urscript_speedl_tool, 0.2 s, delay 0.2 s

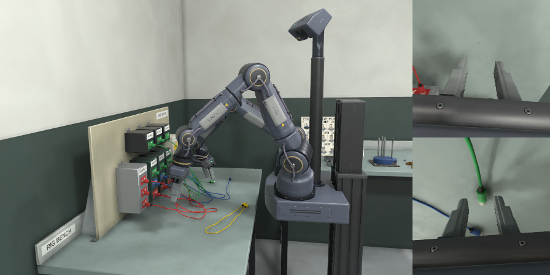R 10 527 1854, 28 93 24, -66 1 75, 34. L -119 411 1188, -21 98 4, -19 0 -98, 34. Base. Camera 574, 0 16 99, 100 2 0

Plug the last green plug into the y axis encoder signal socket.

speedl(in_tool([0.002, -0.001, 0.056, 0.00, -0.01, -0.02]), a=5) # right
rq_move(177) # right
speedl(in_tool([0.000, 0.000, 0.000, 0.00, 0.00, 0.00]), a=5) # left
rq_move(176) # left
set_base([0.000, 0.000, 0.00])
